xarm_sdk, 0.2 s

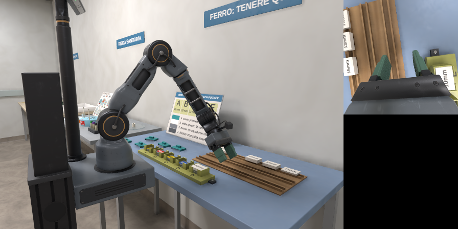R 459 -205 71, 7 -63 -77, -99 -11 0, 54. Base. Camera -182 -823 395, 52 84 -17, 85 -53 -2
arm.set_servo_cartesian([459.3, -204.9, 71.2, 179.9, -39.5, -83.7])
arm.set_gripper_position(486)
base.move(0.0, 0.0, 0.0)

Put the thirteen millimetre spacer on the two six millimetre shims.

arm.set_servo_cartesian([507.8, -223.6, 71.2, 180.2, -39.7, -83.8])
